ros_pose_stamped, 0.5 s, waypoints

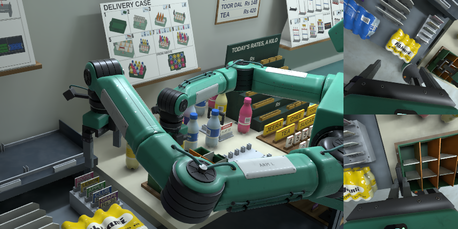R 556 135 147, 0 1 -100, -34 -94 0, 11. L 601 421 308, 0 0 -100, 0 -100 0, 110. Base. Camera 30 1241 901, 39 -81 -43, -89 -46 7
right_pose: {position: {x: 0.5561, y: 0.1347, z: 0.1471}, orientation: {x: -0.985, y: 0.174, z: 0.002, w: 0.002}}
right_gripper: {position: 0.0108}
left_pose: {position: {x: 0.6007, y: 0.4214, z: 0.3084}, orientation: {x: 1.000, y: 0.000, z: -0.002, w: 0.002}}
left_gripper: {position: 0.1100}
base: {forward: 0.0000, left: 0.0000, turn_left: 0.000}

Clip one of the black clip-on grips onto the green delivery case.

right_pose: {position: {x: 0.5560, y: 0.1344, z: 0.1208}, orientation: {x: -0.985, y: 0.172, z: -0.002, w: 0.001}}
right_gripper: {position: 0.0000}
left_pose: {position: {x: 0.6007, y: 0.4217, z: 0.3082}, orientation: {x: 1.000, y: 0.001, z: -0.001, w: 0.000}}
base: {forward: 0.0001, left: 0.0000, turn_left: 0.001}
